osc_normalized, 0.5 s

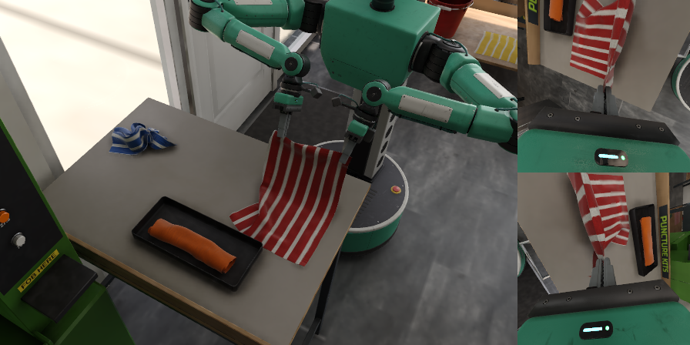R 546 -46 977, 56 18 -81, 82 1 57, 2. L 528 160 979, 51 -6 -86, -85 -16 -50, 2. Base. Camera 1408 500 1941, -54 -39 -75, -59 80 0

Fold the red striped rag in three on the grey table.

[0.473, -0.013, 0.475, -0.008, 0.068, 0.015, 1.00, 0.459, -0.004, 0.465, -0.004, -0.031, 0.010, 1.00, 0.000, 0.000, 0.000]
